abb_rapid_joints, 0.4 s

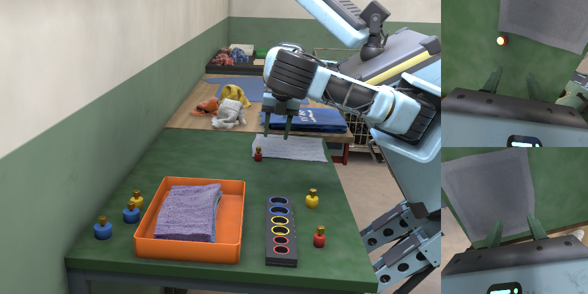R joints 117 48 -70 129 94 -99 169, 409 -176 116, 9 8 -99, 100 3 9, 51. L joints 143 25 -98 121 -78 79 6, 401 49 113, 9 -5 -99, -100 -3 -9, 51. Torso joints 336. Base. Camera 384 1369 530, 13 -93 -33, -99 -15 2
T_ROB_R: MoveAbsJ [117.3,48.4,-69.7,129.4,94.2,-99.4,168.7], vmax, fine, tool0;
T_ROB_R: g_MoveTo 51.2;
T_ROB_L: MoveAbsJ [142.8,25.1,-97.8,120.8,-78.3,78.9,5.8], vmax, fine, tool0;
T_ROB_L: g_MoveTo 51.0;
Set_torso [336.2];
Set_base [0.0,0.0,0.0];

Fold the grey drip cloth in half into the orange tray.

T_ROB_R: MoveAbsJ [114.1,62.9,-67.2,136.2,98.9,-98.9,162.7], vmax, fine, tool0;
T_ROB_L: MoveAbsJ [140.5,13.3,-96.1,116.4,-76.0,77.5,12.3], vmax, fine, tool0;
